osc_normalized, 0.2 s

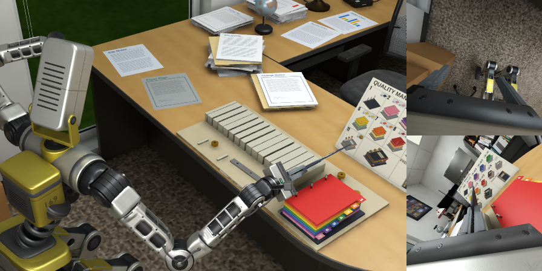R 526 -585 910, 97 -22 0, -17 -75 -64, 3. L 309 331 919, 0 0 -100, 0 -100 0, 110. Base. Camera -665 -1153 1972, 62 51 -59, 65 -76 2

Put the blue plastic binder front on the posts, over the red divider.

[-0.071, -0.099, -0.039, 0.212, -0.049, 0.006, 1.00, 0.000, 0.000, 0.000, 0.000, 0.000, 0.000, -1.00, 0.000, 0.000, 0.000]
